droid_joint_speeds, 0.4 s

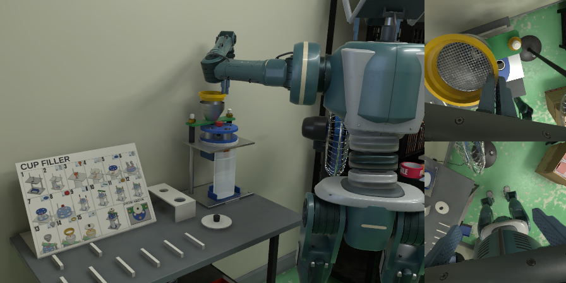R joints 144 17 -92 93 143 -100 81, 288 -12 674, 0 0 -100, 0 -100 0, 110. L joints 82 64 -62 70 79 -108 22, 487 508 436, 0 0 -100, 34 -94 0, 4. Torso joints 495. Base. Camera -1196 254 705, 95 17 -27, 18 -98 3

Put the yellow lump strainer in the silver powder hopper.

[0.00, 0.00, 0.00, 0.00, 0.00, 0.00, 0.00, 0.00, -0.04, 0.01, 0.00, 0.02, 0.00, 0.04, 0.00, 1.00, 0.000, 0.000, 0.000, 0.000]
